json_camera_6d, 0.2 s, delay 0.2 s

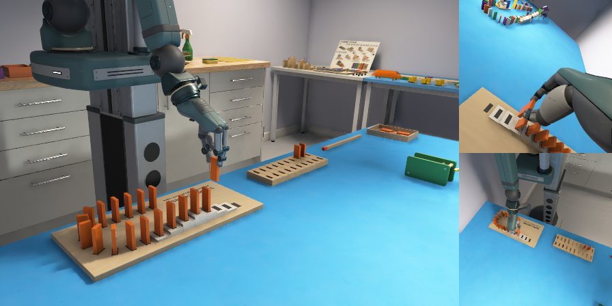R -33 13 869, 7 92 37, 69 23 -69, 9, tips 15 29 125, 15 62 126, 7 44 68. Base. Camera 433, 2 -95 -31
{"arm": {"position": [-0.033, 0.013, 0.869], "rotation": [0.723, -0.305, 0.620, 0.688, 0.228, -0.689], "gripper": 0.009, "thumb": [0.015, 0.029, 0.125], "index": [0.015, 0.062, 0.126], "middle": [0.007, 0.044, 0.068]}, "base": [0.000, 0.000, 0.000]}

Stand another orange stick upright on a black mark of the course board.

{"arm": {"position": [-0.030, 0.029, 0.878], "rotation": [0.721, -0.308, 0.621, 0.690, 0.230, -0.687], "gripper": 0.000, "thumb": [0.016, 0.035, 0.123], "index": [0.016, 0.057, 0.124], "middle": [0.007, 0.044, 0.068]}, "base": [0.000, 0.000, 0.000]}
